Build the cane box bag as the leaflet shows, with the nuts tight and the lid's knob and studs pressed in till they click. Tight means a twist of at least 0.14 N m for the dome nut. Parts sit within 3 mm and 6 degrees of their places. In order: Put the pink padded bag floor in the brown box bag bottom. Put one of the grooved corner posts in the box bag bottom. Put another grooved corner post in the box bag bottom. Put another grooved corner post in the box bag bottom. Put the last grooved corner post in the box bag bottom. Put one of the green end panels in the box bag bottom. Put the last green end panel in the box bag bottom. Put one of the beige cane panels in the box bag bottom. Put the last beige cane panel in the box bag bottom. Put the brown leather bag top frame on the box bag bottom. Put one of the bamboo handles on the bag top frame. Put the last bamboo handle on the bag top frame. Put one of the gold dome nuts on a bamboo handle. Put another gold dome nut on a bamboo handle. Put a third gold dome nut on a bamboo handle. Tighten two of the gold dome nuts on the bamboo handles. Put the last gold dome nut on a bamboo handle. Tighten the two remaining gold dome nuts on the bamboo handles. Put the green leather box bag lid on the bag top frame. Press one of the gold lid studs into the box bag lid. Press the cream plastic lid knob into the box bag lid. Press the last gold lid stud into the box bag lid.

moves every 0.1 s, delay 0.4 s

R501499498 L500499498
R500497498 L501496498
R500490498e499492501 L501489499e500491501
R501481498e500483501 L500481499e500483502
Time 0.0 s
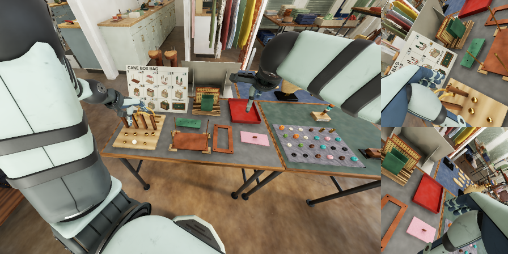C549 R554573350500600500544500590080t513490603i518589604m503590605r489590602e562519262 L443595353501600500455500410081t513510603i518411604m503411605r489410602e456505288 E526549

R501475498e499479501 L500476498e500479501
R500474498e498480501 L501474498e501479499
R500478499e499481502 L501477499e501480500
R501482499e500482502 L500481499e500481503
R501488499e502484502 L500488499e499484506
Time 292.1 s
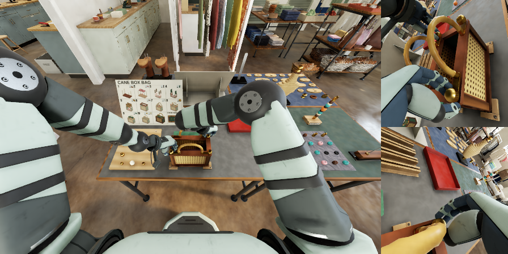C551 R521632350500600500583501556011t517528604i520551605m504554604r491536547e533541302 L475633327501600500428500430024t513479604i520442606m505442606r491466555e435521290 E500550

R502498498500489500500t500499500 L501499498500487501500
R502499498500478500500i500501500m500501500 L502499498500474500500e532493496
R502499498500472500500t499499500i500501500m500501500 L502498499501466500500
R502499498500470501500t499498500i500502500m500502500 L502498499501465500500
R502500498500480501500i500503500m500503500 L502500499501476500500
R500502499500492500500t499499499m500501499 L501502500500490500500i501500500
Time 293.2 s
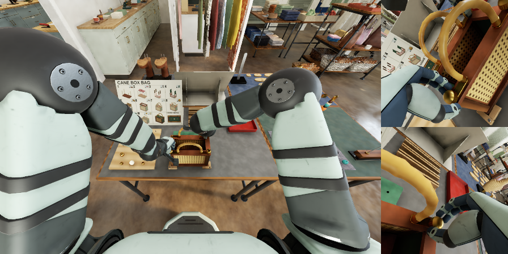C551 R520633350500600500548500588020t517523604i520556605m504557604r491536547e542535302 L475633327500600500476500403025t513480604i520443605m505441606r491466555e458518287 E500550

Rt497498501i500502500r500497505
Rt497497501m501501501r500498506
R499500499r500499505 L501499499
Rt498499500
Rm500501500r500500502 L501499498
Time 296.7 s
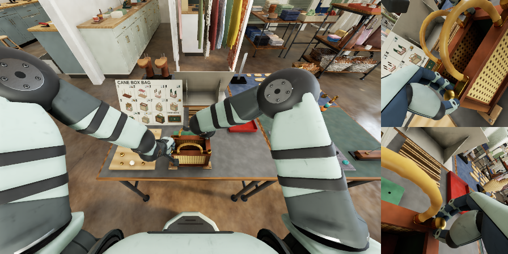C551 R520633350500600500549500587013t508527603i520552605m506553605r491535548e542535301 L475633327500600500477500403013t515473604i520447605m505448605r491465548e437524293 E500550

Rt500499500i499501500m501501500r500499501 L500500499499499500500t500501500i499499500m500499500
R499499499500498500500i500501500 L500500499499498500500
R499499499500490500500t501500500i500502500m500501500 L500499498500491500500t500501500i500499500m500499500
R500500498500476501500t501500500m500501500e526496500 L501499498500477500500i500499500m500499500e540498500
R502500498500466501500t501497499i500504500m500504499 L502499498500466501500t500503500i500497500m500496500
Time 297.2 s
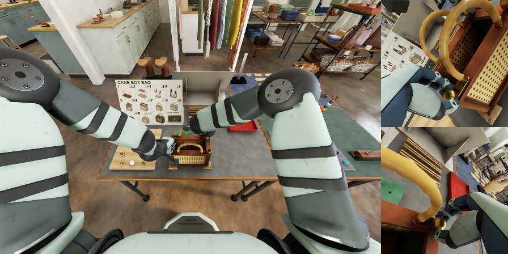C551 R520633350500600499548501588015t507526604i520552605m506554605r491536547e542535301 L475633327500600500477500403015t516474604i520446605m505448605r491465547e438524293 E500550

R503500498500460501500t501496499i500503500 L503499499500459501500
R502500498500455501500t500497500i500501500 L503499499501455500500
R501499498500462500500t505503502i500498501m499496501r500499508 L501499499501462500500t497497501i500505500m500504501r500502508
R500498499500481500500i500497501m499492501 L500500499501480500500
Rt504504501i500496501m499491501 L498500499500495500500t497496500i500506500m500499500
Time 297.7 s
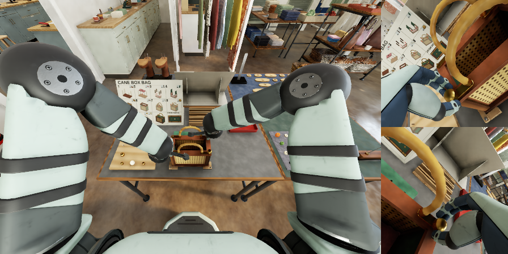C551 R520633350500600499510501600020t508524603i520556605m507557605r491535548e552532301 L475633327500600499516499401020t516477604i520443606m505445605r491465547e453523293 E500550

Rt501506500i500501500m499495500 Lt499494500i500505500m500499499
Rt501509497i499496498m499497498 Lt500493498i499503499m500506498
R500500498500501500500t502519494i499492497m499494496r500500498 L499499498500501500500t501485495i499507497m500511497r500500498
Rt504525490i498487496m500488494 Lm500510497
R499499499500501500500m500488494 L499500499500501500500t501485494i499508497r500500497
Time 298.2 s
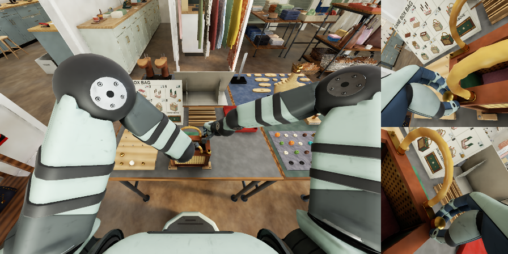C551 R520633350500600500467500595017t512524605i520554606m506553606r491534555e567532298 L476633327500600500556500417017t513475605i520447606m505444606r491467555e467525291 E500550

R499499499500508500500r500500498 L499499499500508500500t501484494m499509496
R499499499500522500500r500500498 L499499499500522500500r500500498
R498499499501532499500i498488496r500500498 L498499499500532499500r500500498
R497499499501536499500t507522491i498487495m499490496r500500498 L497499499500535499500t500485495r500500498e459496507
R497498500500536500500 L497499499501535500500t498484494i498508497r500500498
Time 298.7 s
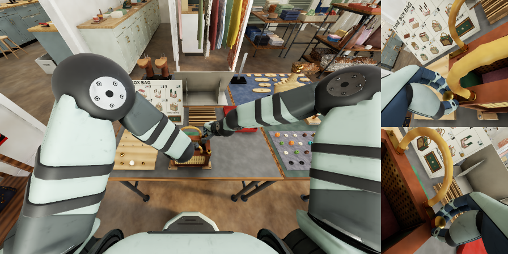C551 R521633350500600499470501595013t510527604i520553605m506553605r491534553e567532299 L476633327500600499554500416013t513473604i520449605m506446605r491466553e467525291 E500550

R497499500500536500500t510519492i498486495m500494498r500500498 L498500499500536500500t497482493i498508497m500509496r500499498
R497499500501530500500t511519493i497484495m500498500r500501498 L498500500500530500500t496480492i498508497m501511496r500499498
R496499500501515500500 L498499500500515499500t495480491i499509497m501511495r500499498
R496499499500504500500t512518493i497483494r500501498
Rt512513495i498486495m500497499r500501498 Lt493481492r500499499
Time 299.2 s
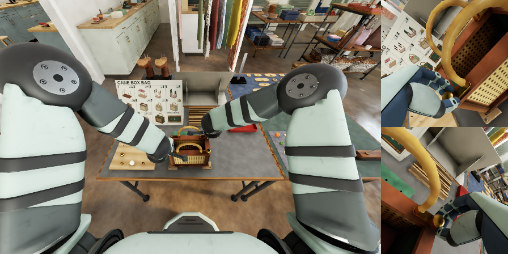C551 R521633350499600499530501595004t507532602i520553605m504544602r491534551e549532301 L475633327499600500496500400011t517472604i520450604m504447605r491466550e451523293 E500550

Rt512509497i498487496m500499500 L499500499
Rt512506498i497489496m500501500r500501499 L498500499500500500500
Rt511504499i497490497m500502501
Rt509503499i498492497m500503501 Lt492481491i499508497r500499499
Rt509503500i498492498
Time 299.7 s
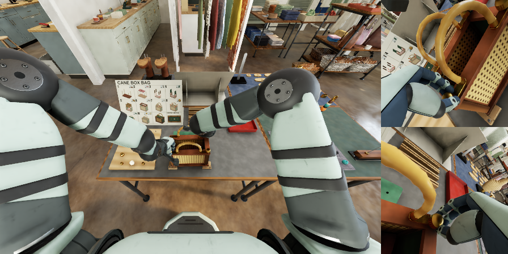C551 R521633350500600501549499587000t508535602i521553606m505543602r491536548e541535301 L475633327500600500476500403009t518471604i520450604m506447605r491465548e436524294 E500550

Rt510505500
Rt511508498i498490497m500499500 Lt491481491
hold
R498499499500500500500t511508498i499491497
hold
R497500500
Rt504508498i499493498 Lt490481491i499507497m499511495
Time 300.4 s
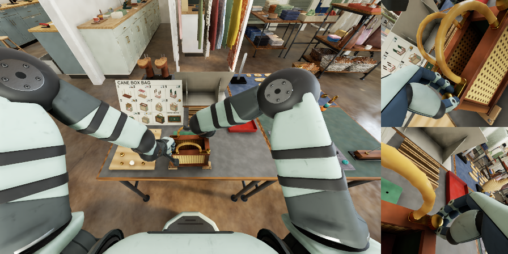C551 R521633350500600500549500587003t507533603i520552606m505546603r491536547e541535301 L475633327500600500477500403010t517471603i520450604m506447605r491464547e436524294 E500550

Lt494485494i499506498m499509496
R495501500t504504499i499496499m500503501r500499501 Lt497494498i500502499m500504499
R494502501499499501500t504495500i500502499m501509501r500499504 Lt501500500i501500500m501500500
Rt504488501i500506499m501513502r501497506 Lt500501500i500499500m500499500
Rt505486501i500507499r500498506 Lt499501500i500499500
Rt507487501i500507500r500499505 Li500498500m500499500
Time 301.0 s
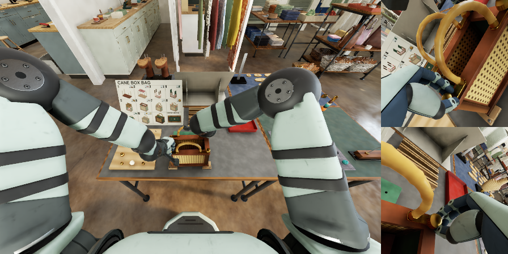C551 R521632350501600501549499587002t509533603i520552606m505545603r491536547e541534301 L475633327500600500477500403010t516471603i519450604m505447605r491464547e437524294 E500550

R498500499t505492500i500503500m500503500 Lt498502500i500498500m500498500
Rt501498500 Lt496505500i500495500m500495500r500501502
Rt499501500i500499500 Lt495506500i499494500r500501504
Rt498503500 Lt495505500i499494500m500498500r500501505
Lt497502500i500497500r500501505
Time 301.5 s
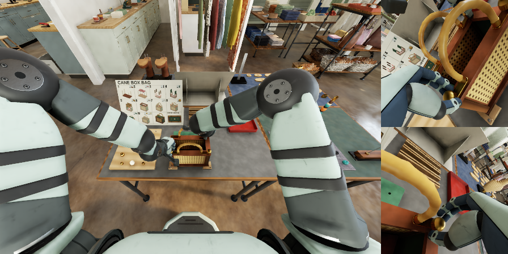C551 R520633350500600500549500587027t513519604i520559605m506558605r491534554e542535301 L476633327500600500476500403016t518475604i520447605m506445605r491464547e437524294 E500550

R501499499 Li500500501r500501504
Lr500501504
L502499499i500501500
R501499498
hold
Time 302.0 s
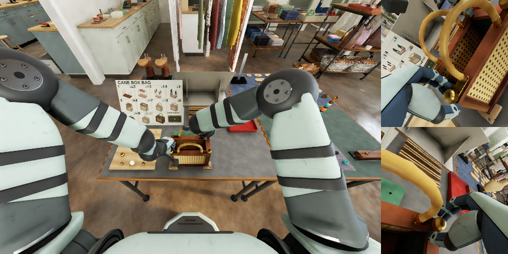C551 R520633350500600500549500587027t513519604i520559605m506559605r491534555e542535301 L475633327500600500476500403027t512480604i520440605m506441605r491465552e437524294 E500550

R501500499
R501500499
hold
hold
R500499499500484500500i500501500 L500500498500484500500t500499500m499501500e523500503
R499499499500468500500t500505499i500498500m500498499 L500500498500469500500t501495499i500502500m499503499r500500499e546500503
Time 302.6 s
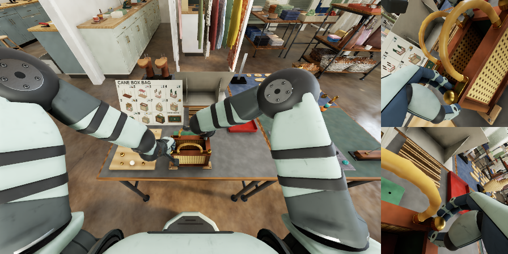C551 R520633350500600500549500587026t513520604i520559605m506559605r491534555e542535301 L476633327500600500476500403027t512480604i520441605m506441605r491466555e437524294 E500550

R502500498500461501500t500501500i500500501m500499500 L503499498500462500500t500499500i500500501m500501500r500501500e552503501
R503500498499456501500t501505500i500498500m500497500 L503499498500455501500t500501500r500500501
R501500498500454501500t500498501i500500501m500501501 L502499499500453501500t500502501i500501500m500501500r500500501
R500499499501469501500t500502501i500496500m500497501 L501499499501469500500t500497500i500505499m500504500
Rt500503500i500495500m500496500 Lt500493500i500507499m500505500
Rt500505500i500499500m500495500 Lt500496500m500501500
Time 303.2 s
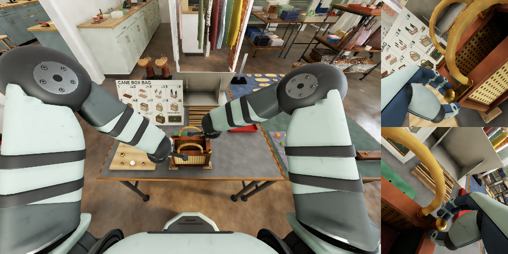C551 R520633350500600500512500599023t513522604i520558605m506558604r491534555e553532300 L476634327501600499514499401023t513478604i520442605m505443605r491466555e453524294 E500550

Rt500505500m500494500 Lt500497500i500504500m500499499
R499499498500501500500t500502499i500497499m500498499 L500499498500501500500i500501500m500503499
Rt501511496i499492498m499494497r500500499 Lt501490497i499504499m500507498r500500498
Rt502519493i498488497m499490495r500500497 L499500498500501500500t502482494i498509497m499511497
R500499498500502500500t502520493i498489497m499489495 L499500498500503500500t502485495i498508497m499509497r500500497
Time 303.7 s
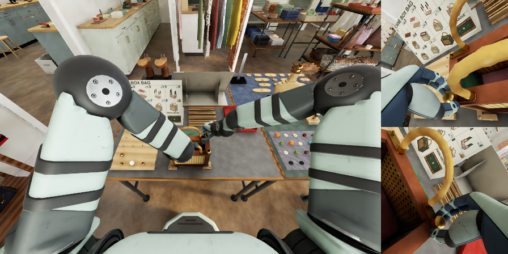C551 R520633350500600500467500595018t513525604i520556606m506555605r491534555e566532299 L475634327500600500556500417017t513475604i520447605m505444606r491466556e464527293 E500550

R500499499500515500500t501515495i499492498m500491497 L499499499500514500500t501485495i499509497m500509497
R500499499500529499500r500500498 L499499499500528500500t501485495r500500498e475496503
R498499500500534499500t502517494i499492498m500490496r500500498 L498500499500534500500r500500498
R498499500500536499500t504519492i499492497m499488494r500500498 L497500499500536500500i498509497r500500498
R499499501500537500500t506521492i498491497m499487494r500500498 L497500499500536500500t497482493i498510496m499509496r500500498
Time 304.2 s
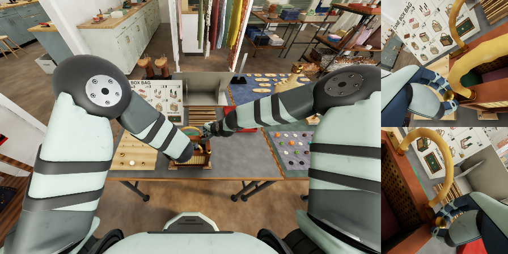C551 R520633350499600500469500595014t513527604i519553605m505554605r491534553e566532299 L476634327500600500554500416014t513473604i520447605m505447605r491466554e464526293 E500550

R499498501501535500500i498492497r500501498 L498500499500534500500t495480492i498511496m499509496r500500498
R500498500501523499500t509522492r500501498 L498500499500523500500t493479491i498513495r500500498
Rt512522491i498494498r500501498 Lt492480492r500499498
R502498499500502500500 Lr500499498
Rt514522491i498495498m500487494r500501499
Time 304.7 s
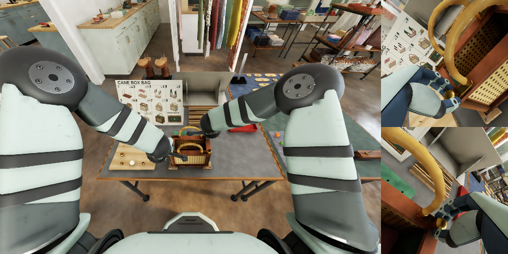C551 R520633350499600499530501595012t508527603i521550605m505554605r491534550e547533301 L476633327500600500496500400012t519473604i520447605m505449605r492466551e445524295 E500550

Lt491481492r500499499
Rt515522492r500501499
L500499499500500500500
Rt515522491i498491497 Lt490481492i498513496r500499499
hold
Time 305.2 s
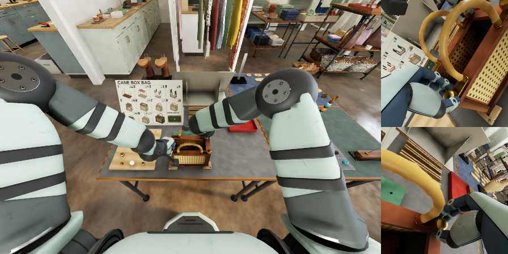C551 R519633350500600500548501588011t505528603i520549605m505554605r491535548e541535301 L475633327500600500476500403011t519472604i520447605m504449604r491465548e434526294 E500550

Ri498487495m500492496 Li498510497m501511496
hold
Rt507516494i498490497m500496498 Lt496487495i499507498m500508497
Rt502505499i499497500m500499500 L498500499t498496499i500502500m499503499
R498500500500499500500t500499500i499501500m500501500 L497500499500499501500t500501500i500499500m499500500
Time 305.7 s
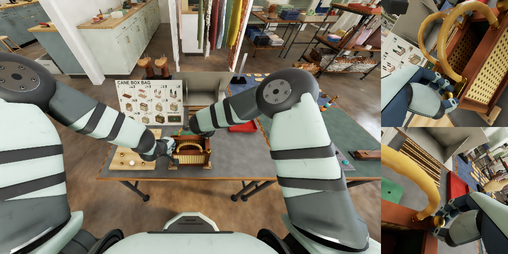C551 R520633350500600500548500587011t512528604i521554606m505550604r491536547e541534301 L476633327500600500476500403011t515472604i520449605m504447605r491464547e434526295 E500550

R498500500500497500500 L497500500500498501500
R498500499500493501500t501500500i500501500m500501500 L497500500499493500500i500499499m500499499
R498500499500480501500t501500500i500501500m500502500 L498500499499480500500t499501499
R498500498500468501500t501497500i500504500m500504500 L500500498500468500500t499503500i499498500m500496500
R500500497500461501500t501495500m500505500r500499503 L502499498501462501500t498504500i499497500
R501500497499456501500t501495500m501506500r500498505 L502499498500457500500m500498500
